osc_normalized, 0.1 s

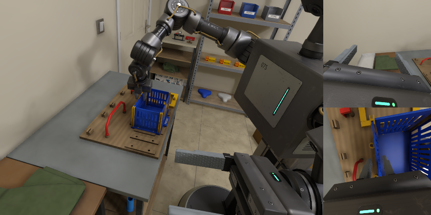R 552 -296 134, -7 -32 -95, -97 23 0, 30. L 510 377 448, 97 -24 -7, -25 -90 -36, 110. Base. Camera 569 507 653, -13 -80 -58, -99 9 11

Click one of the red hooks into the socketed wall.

[0.002, -0.018, 0.081, -0.017, 0.003, 0.108, 0.34, 0.000, 0.000, 0.000, 0.000, 0.000, 0.000, -1.00, 0.000, 0.000, 0.000]
